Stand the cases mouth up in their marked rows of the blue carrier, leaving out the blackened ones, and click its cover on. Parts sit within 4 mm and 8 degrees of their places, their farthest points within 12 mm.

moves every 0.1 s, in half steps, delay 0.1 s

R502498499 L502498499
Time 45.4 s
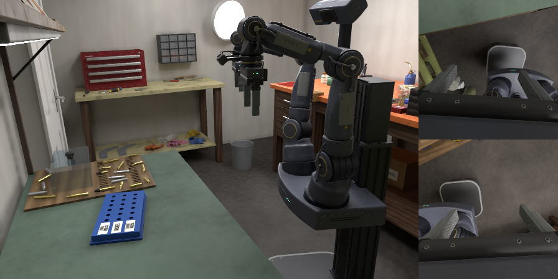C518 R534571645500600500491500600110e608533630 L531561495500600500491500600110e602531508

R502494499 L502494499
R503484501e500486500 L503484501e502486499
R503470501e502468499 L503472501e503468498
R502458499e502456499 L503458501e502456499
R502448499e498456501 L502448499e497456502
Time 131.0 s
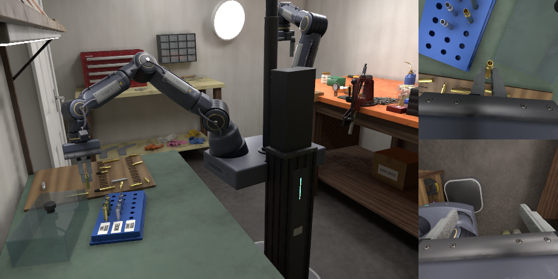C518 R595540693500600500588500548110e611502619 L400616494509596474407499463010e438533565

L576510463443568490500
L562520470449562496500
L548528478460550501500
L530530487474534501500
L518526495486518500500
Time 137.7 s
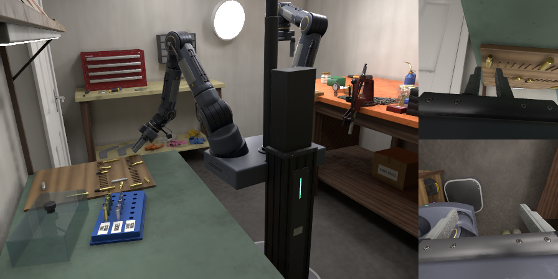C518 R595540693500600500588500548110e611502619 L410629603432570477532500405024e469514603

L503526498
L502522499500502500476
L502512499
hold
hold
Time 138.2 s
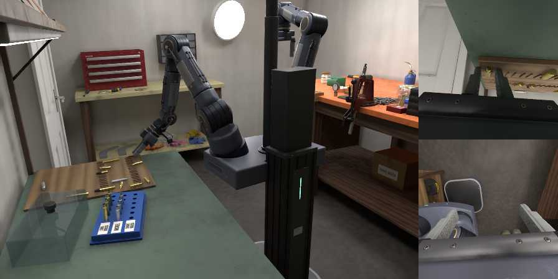C518 R595540693500600500588500548110e611502619 L410634603431569479530500405024e466518608

hold
hold
hold
Le481502482
Le464502461
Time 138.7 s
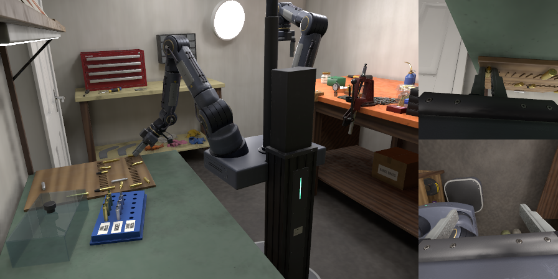C518 R595540693500600500588500548110e611502619 L410634603431569479530500405010e466518608

Le461504452
Le461508449
Le463510452
Le464512454
Le464514457
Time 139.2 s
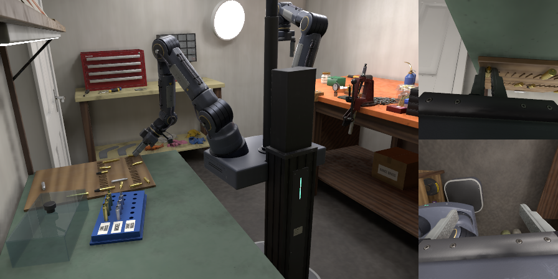C518 R595540693500600500588500548110e611502619 L410634603431569479530500405010e457518596

Le466516456
Le467518457
Le468520456
Le469522458
Le469524458
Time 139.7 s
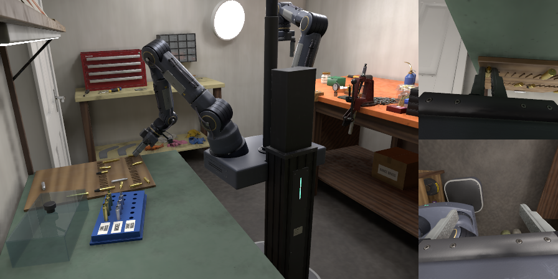C518 R595540693500600500588500548110e611502619 L410634603431569479530500405010e448522585

Le469526458
Le469530458
Le470532455
Le469538453
Le472540454
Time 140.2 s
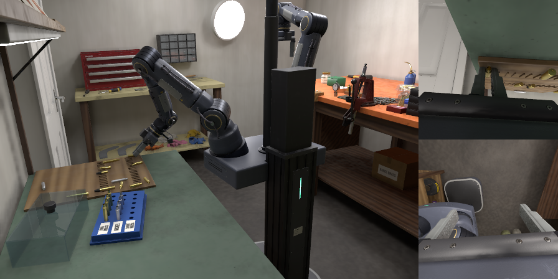C518 R595540693500600500588500548110e611502619 L410634603431569479530500405010e441529574

L499502496e473540453
L501492490501504497500e498510458
L504478481503512493500e532468457
L509466460503526486500e583420440
L516460441503540479500e634388437
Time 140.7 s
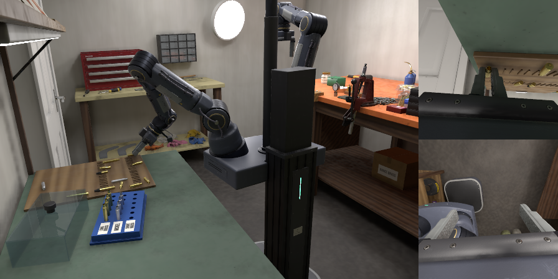C518 R595540693500600500588500548110e611502619 L410632600433572484524500403010e439532562

L522466432502548474500e657388465
L525476430499550474500e651404503
L527484432499548474500
L522490449498536479500
L513494469498522487500
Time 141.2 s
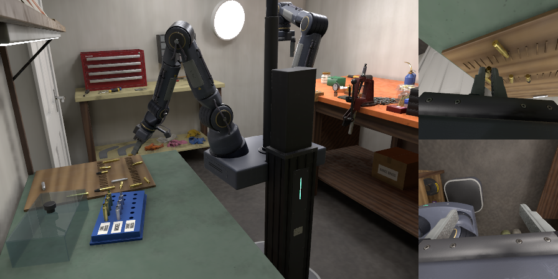C518 R595540693500600500588500548110e611502619 L416625582449585509482499402010e475507557

L503494483501514494500
L500492486501512497500
L508498480497512492500
Re500500500 L512500478496512491500e503494512
L507498478496512491500e516502520
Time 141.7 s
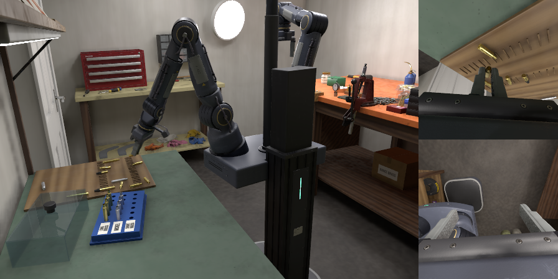C518 R595540693500600500588500548110e611501619 L417624577456589514469500405010e479503559

L514500474496514491500e521502524
L510492479496514493500
L507496481498512494500
L506496479498512494500
L510496472496518491500
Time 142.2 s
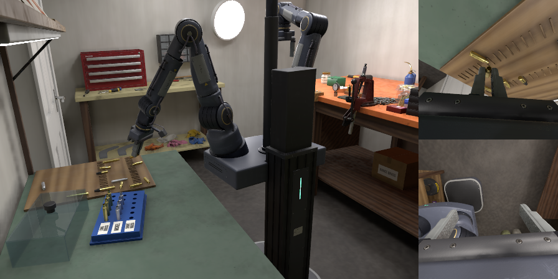C518 R595540693500600500588500548110e611502619 L419623572464592516458500409010e482503563

L520492436488542482500
L531488395479564473500
L538488376474572472500
L537490369468574473500
L535490368464574478500
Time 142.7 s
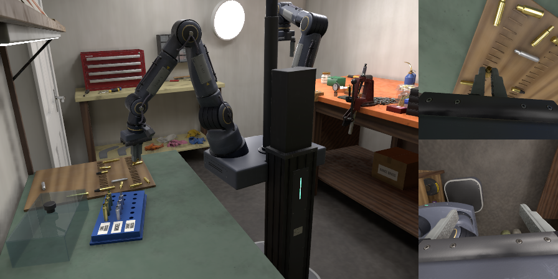C518 R595540693500600500588500548110e611502619 L426621549490599512420499439010e480504561

L532490368462576482500
L528490368461576488500
L525492365459576493500
L522494367457576500500
L518494380460572505500
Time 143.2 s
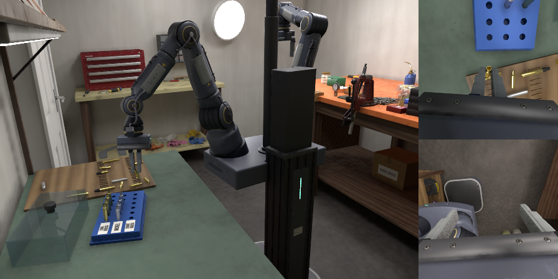C518 R595540693500600500588500548110e611502619 L433619514499598479400500504010e478505558

L510494411471554507500
L505498443483534507500
L504500459487526506500
L505500461487526506500
L505498461488526508500e491504494
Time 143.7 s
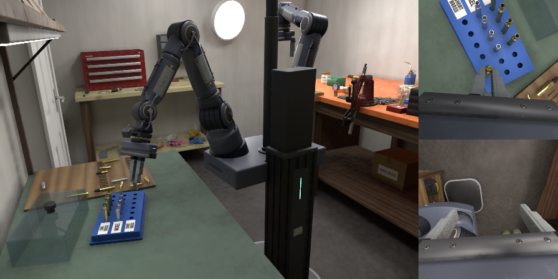C518 R595540693500600500588500548110e611502619 L435618495482591463410500543010e478506557

L504498459488524508500
L503498464489522505500
L507500467491518504500
L504500471492518506500
L504500473493518507500
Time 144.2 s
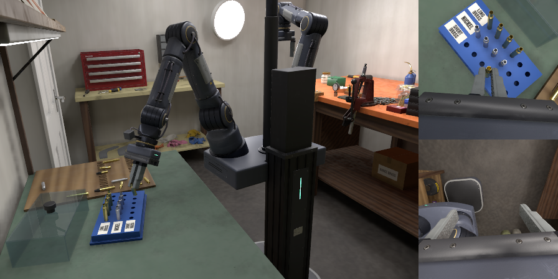C518 R595540693500600500588500548110e611502619 L437618485470586460420500560010e477507553

L502500474493518507500
L501500473493518507500
L501500473492518506500
L501498473492518506500
L503502469493520507500
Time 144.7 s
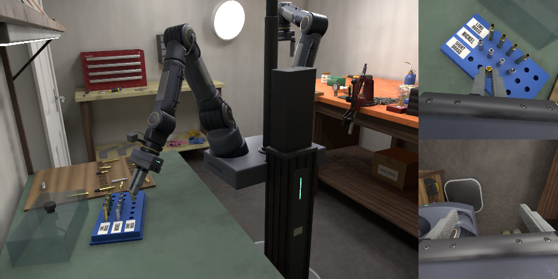C518 R595540692500600500588500548110e611502619 L437619478458582460430500572010e476509548

L505512451490532514500
L508522437486540519500
L506524448488532515500e474548433
L503522469493518507500e477538458
L501512490497508502500
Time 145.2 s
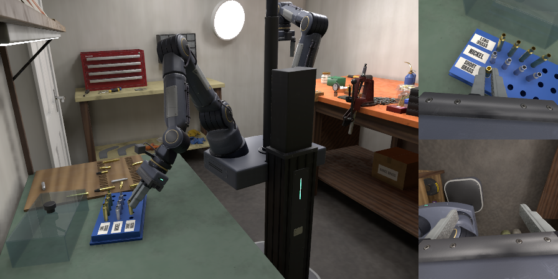C518 R595540692500600500588500548110e611502619 L438623465439572467452500588010e471518533

hold
hold
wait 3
L499498503
hold
hold
